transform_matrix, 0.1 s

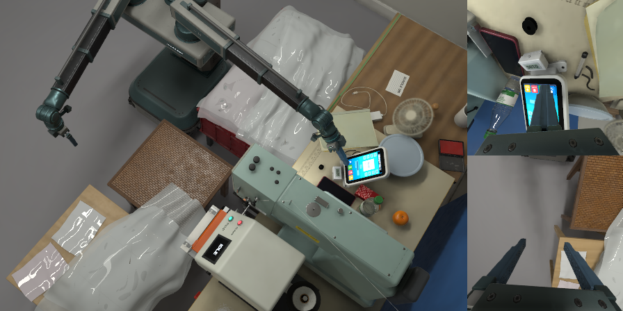R 760 26 759, 0 0 -100, 0 100 0, 80. L 157 1077 832, 8 72 -69, -93 -20 -32, 0. Camera 972 1049 2582, -30 -20 -93, -59 81 2
right matrix: -1.000 0.000 0.000 0.760 0.000 1.000 -0.002 0.026 0.000 -0.002 -1.000 0.759; gripper: 0.080
left matrix: 0.366 -0.927 0.083 0.157 -0.668 -0.199 0.717 1.077 -0.648 -0.317 -0.692 0.832; gripper: 0.000

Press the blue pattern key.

right matrix: -1.000 0.000 0.001 0.760 0.000 1.000 0.000 0.026 -0.001 0.000 -1.000 0.759
left matrix: 0.365 -0.927 0.086 0.174 -0.661 -0.193 0.725 1.085 -0.656 -0.321 -0.684 0.834
